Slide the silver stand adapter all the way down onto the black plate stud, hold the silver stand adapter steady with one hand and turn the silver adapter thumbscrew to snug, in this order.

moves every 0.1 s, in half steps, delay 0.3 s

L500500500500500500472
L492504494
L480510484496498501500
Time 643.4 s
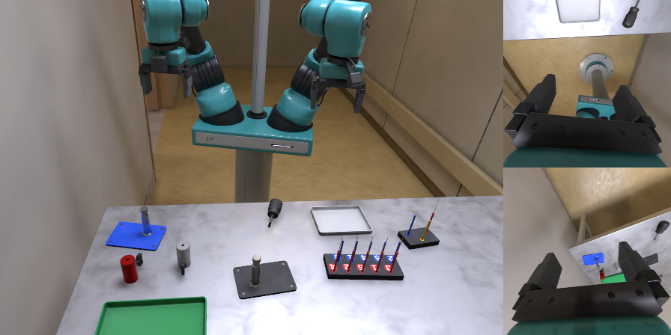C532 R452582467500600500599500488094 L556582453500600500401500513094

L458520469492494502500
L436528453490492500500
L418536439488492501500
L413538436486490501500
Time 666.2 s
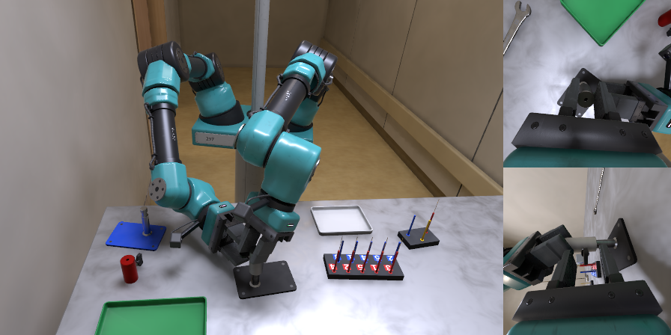C532 R505630378564511424471595490040 L507623369465589471436500577026

R500500500434488579500
R500500500434488579500
R500500500432488579500
R500502500434488579500
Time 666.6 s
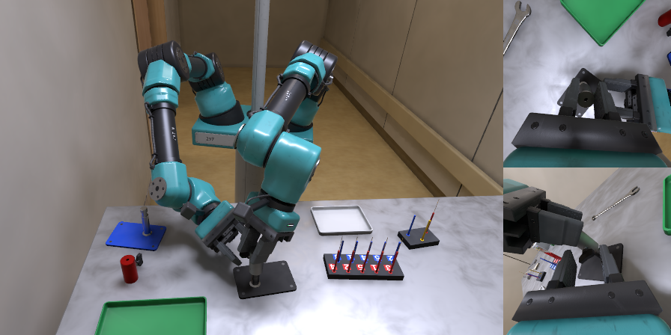C532 R506630378564511424430548447040 L507623369465589471436500577026

R500500500434488579500
R500500500434488579500
R500500500432488581500
R500500500434488579500
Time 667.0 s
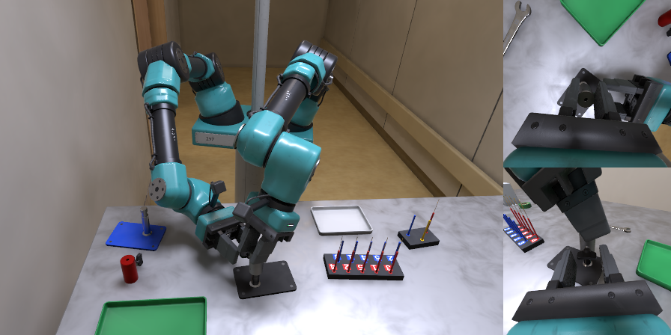C532 R505630378564511424429473436040 L507623369465589471436500577026

R500500500435488576460
R500500500440490571500
R500500500455492553500
R500500500479496523500
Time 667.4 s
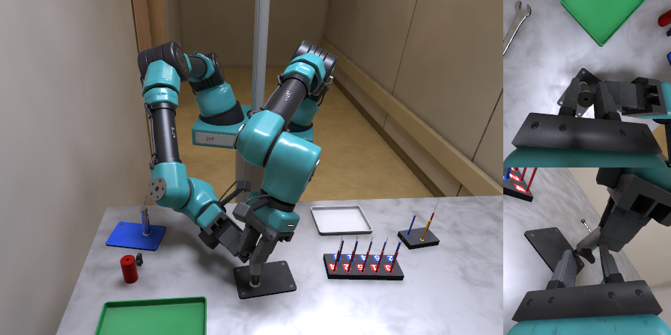C532 R505630378564511424470413462040 L507623369465589471436500577026

hold
hold
hold
hold
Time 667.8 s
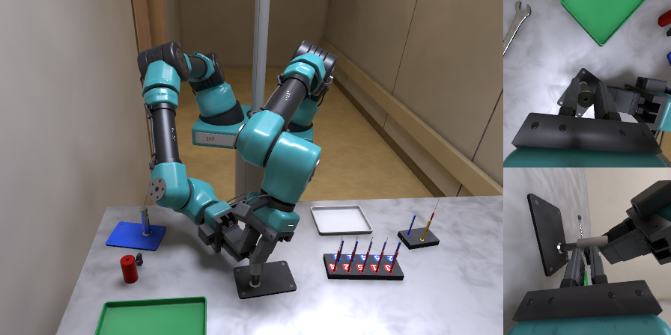C532 R505630378564510424507401492009 L507623369465589471436500577026

R502504500521504477497
R502504500543508453500
R500502500556510438500
R500502500559510433500
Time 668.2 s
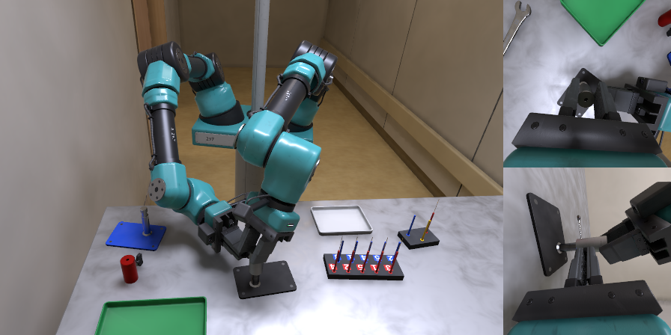C532 R505630378565510424504400491005 L507623369465589471436500577026

R500502498560510431500
R500502498562512430500
R500502498562512432500
R502502498560512433500
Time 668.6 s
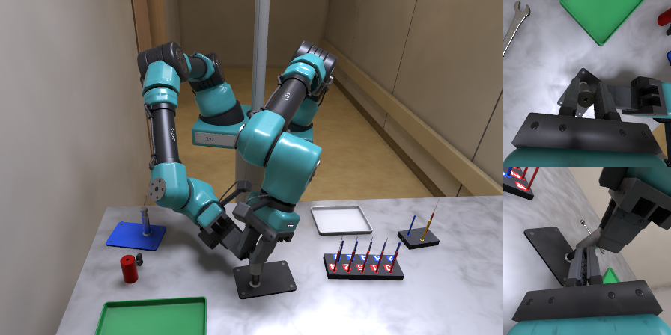C532 R505630378565510425460420455005 L507623369465589471437500578026

R502502498560512431500
R502502498560512433500
R502502498557510438500
R502502498550508448500
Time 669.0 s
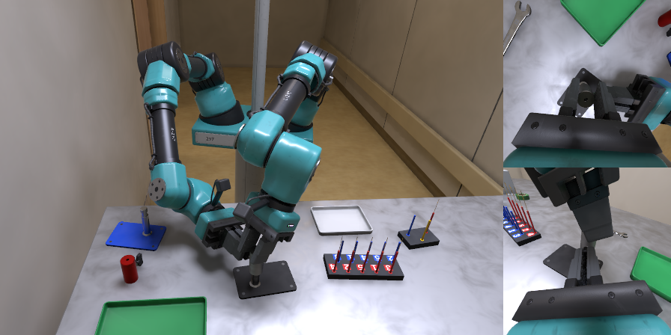C532 R505630378565510424427478435005 L507623368465589471436500577026

R502502498530504469500
R500502498515502484497
R500502498507502494497
hold
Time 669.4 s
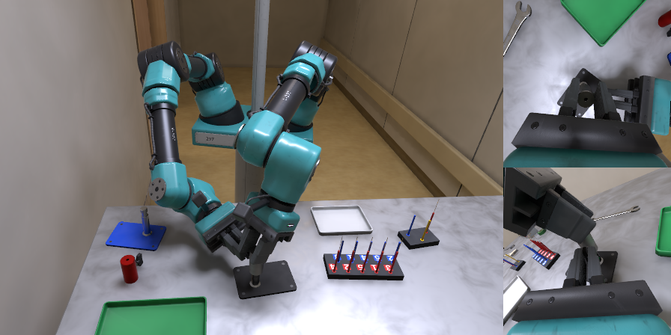C532 R505630378564511424426532441008 L507623368465589471436500577026

hold
hold
R500500498503500497530 L500502502
L500500502
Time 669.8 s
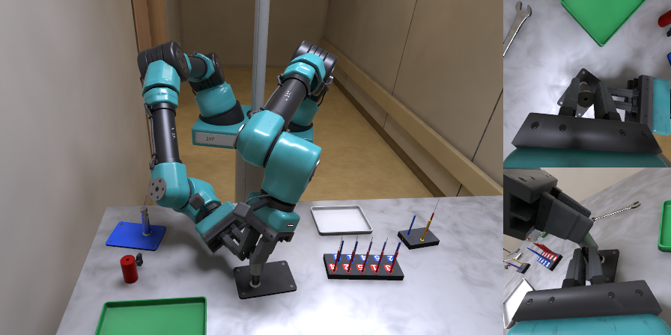C532 R506630378564511424426535442009 L507623368465589471436500577026

R498500502
R492500510
R479494525
R468486538 L500500500500500500530
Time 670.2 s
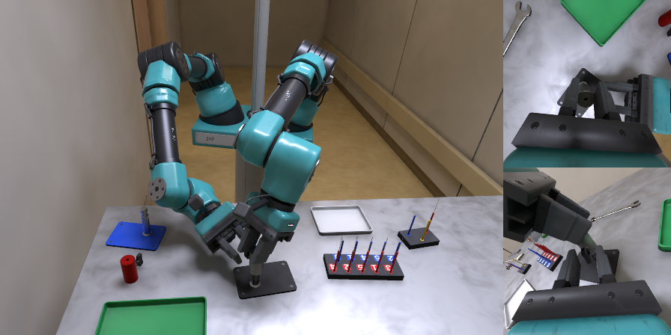C532 R505630378565511424427537443032 L507623369465589471436500577026

R461464544 L500498500
R461446546 L500494500
R472446537 L500478502
R481460525 L501460504
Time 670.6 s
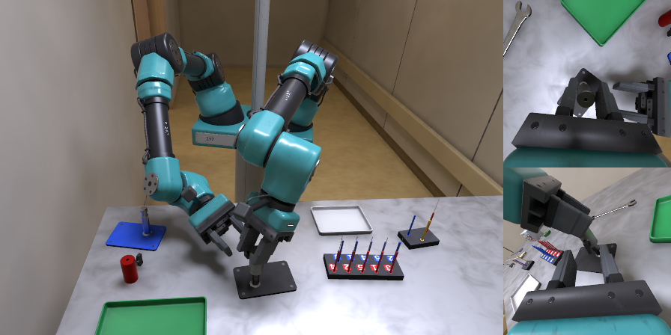C532 R500628384564511424427537443039 L507623369465589471436501577036

R491476512 L501438512
L501428524
L502434528
L503452524
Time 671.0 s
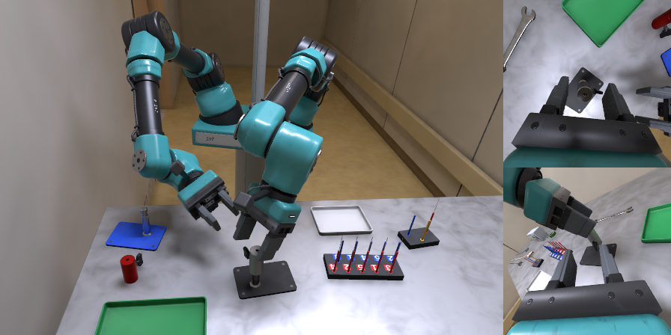C532 R494618391564511424427537443039 L507617369465589471436500577056

L503476514
hold
hold
hold
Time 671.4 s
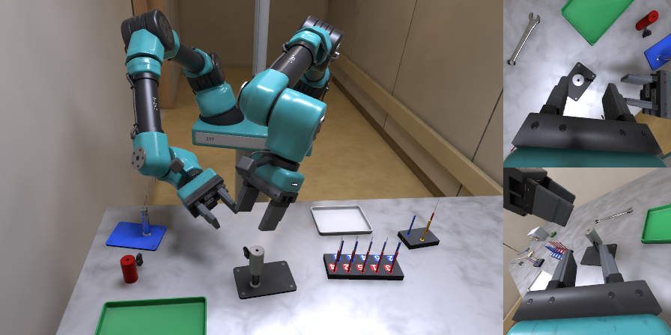C532 R494618391565511424427537443039 L507604375465589471436501577056

hold
hold
hold
hold
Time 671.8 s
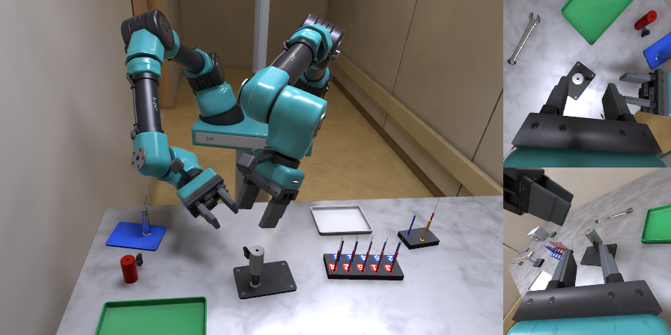C532 R494618391565511424427537443039 L507604375465589471436500577056

hold
hold
hold
hold
